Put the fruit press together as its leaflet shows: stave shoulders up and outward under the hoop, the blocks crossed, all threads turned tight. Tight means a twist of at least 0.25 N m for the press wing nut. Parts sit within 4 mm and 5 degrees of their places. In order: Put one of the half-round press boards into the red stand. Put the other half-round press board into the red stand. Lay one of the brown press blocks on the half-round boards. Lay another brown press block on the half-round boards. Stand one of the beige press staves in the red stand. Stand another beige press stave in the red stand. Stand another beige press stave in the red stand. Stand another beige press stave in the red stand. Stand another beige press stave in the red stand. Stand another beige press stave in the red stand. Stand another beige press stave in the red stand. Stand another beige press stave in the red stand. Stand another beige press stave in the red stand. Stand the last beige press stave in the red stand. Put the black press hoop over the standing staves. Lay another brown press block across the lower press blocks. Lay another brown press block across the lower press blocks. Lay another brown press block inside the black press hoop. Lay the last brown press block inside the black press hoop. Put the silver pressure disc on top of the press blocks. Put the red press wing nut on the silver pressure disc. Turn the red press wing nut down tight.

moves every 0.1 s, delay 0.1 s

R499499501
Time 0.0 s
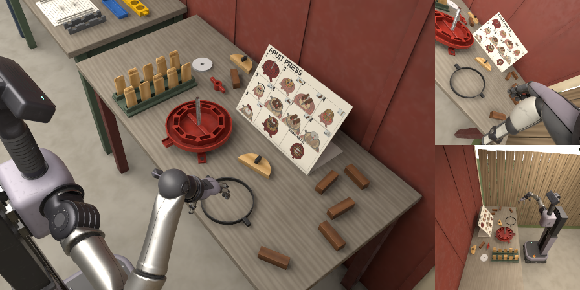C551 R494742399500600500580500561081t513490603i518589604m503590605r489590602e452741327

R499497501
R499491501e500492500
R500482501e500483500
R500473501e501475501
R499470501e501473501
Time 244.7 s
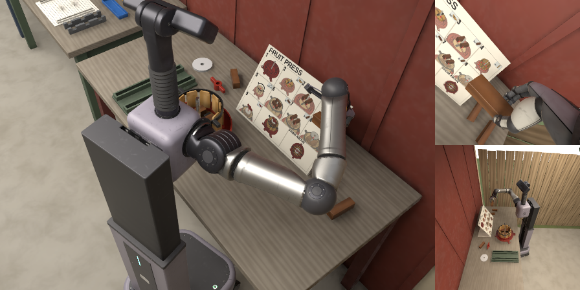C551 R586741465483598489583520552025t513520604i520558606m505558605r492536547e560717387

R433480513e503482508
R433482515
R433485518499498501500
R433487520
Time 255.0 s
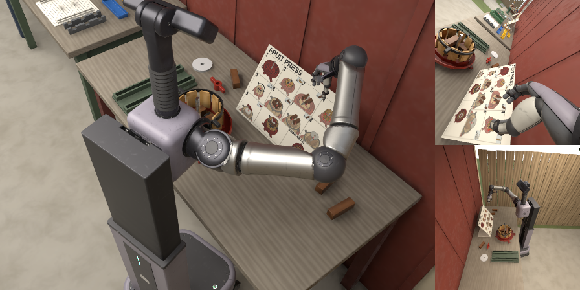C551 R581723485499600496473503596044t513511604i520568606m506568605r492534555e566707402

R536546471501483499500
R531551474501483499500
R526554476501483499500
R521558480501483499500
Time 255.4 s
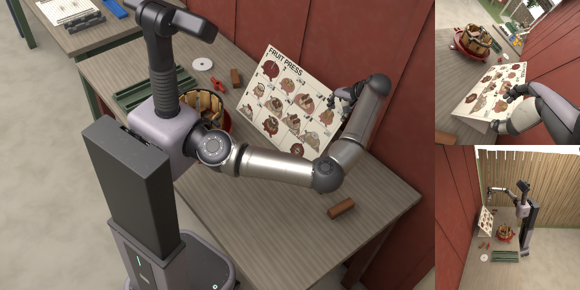C551 R594739475499600498454502589044t513511604i520568606m506568605r492534555e566712399

R517561484501483499500
R512564489501484500500e505514510
R508565493501484500500
R504566496501489500500
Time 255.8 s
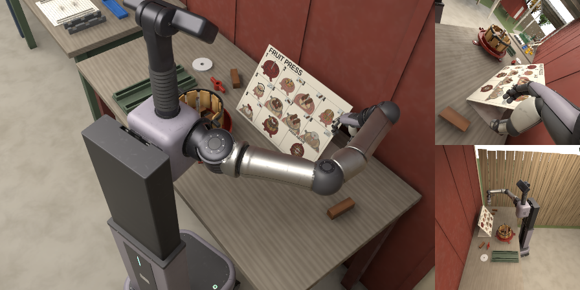C551 R601763469500600499435500576044t513511604i520568606m506568605r492534555e567718402

R501565498500493499500
R499565499
R499562500500499499500
R499552500
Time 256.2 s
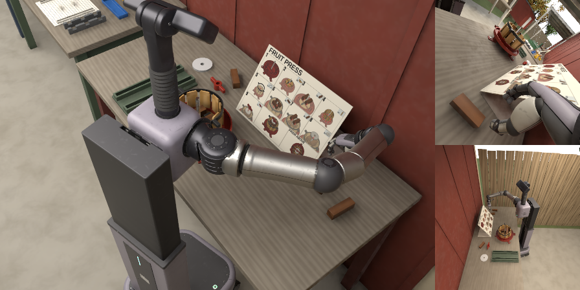C551 R602784468500600500429500571044t513511604i520568606m506568605r492534555e569722406

R499538500
R499521500
hold
hold
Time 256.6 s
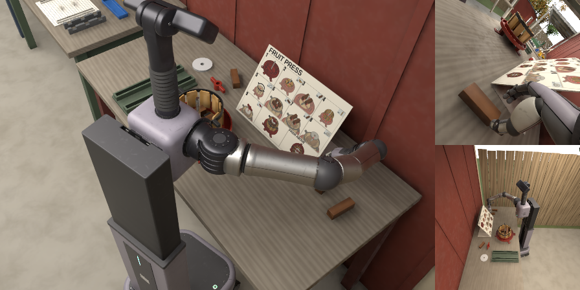C551 R602799468500600500429500570044t513511604i520568606m506568605r492534555e569726410

hold
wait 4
R498498501
hold
hold
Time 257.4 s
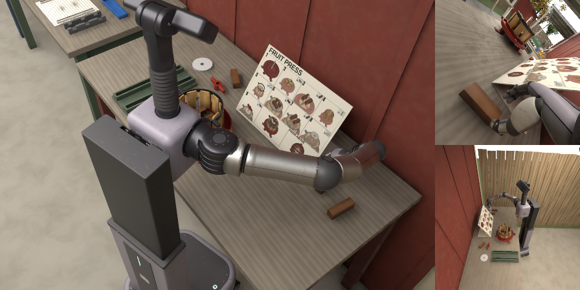C551 R602800468500600500429500571044t513511604i520568606m506568605r492534555e569726410

R499499500
hold
R499504500t500503500i500499500m500498500
R499513500t500508499i500496499m500496499r500500499
R500520500t500504500i500498500m500498500r500500501
R500522500t500499500
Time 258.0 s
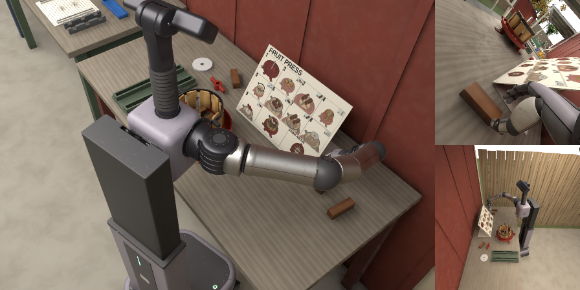C551 R602802468500600500429500571037t513515604i520565605m506565605r492534555e570727412

R500517500500501500500i500501500m500501500r500500501
Rm500501500
hold
hold
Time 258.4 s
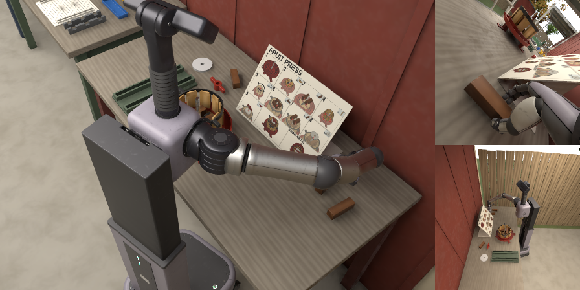C551 R603808468500600500430500571040t513513604i520566605m506566605r492534556e570729414

Rt500504500i500496500m500496500
Rt500505500i500495500m500495500
hold
R499499501t500504500i500495500m500495500
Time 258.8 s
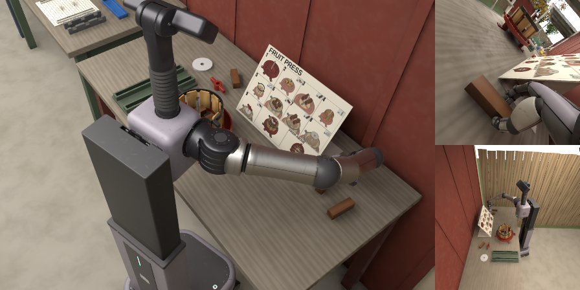C551 R603808468500600500430500571033t513516604i520562605m506562605r492534556e570729414

Rt500504500i500495500m500495500
Ri500495500m500495500
Rt499500500i500499500m499500500
Rt500508498i500497499m499497499r500500499
Rt501517495i499493498m500493497r500500497
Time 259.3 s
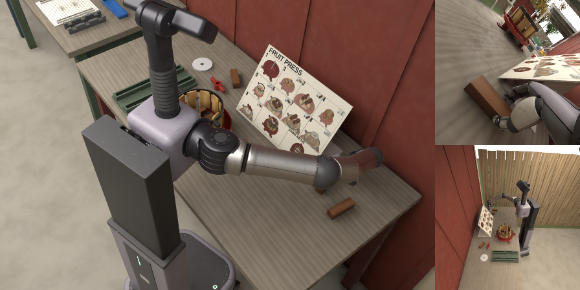C551 R603808468500600500430500571028t513518605i520558606m505559605r492534556e570729414

Rt502523493i499490497m500490496
R499499500t502521494i499489497
Rt502521494i499488497m499489496r500500498
Rr500500498
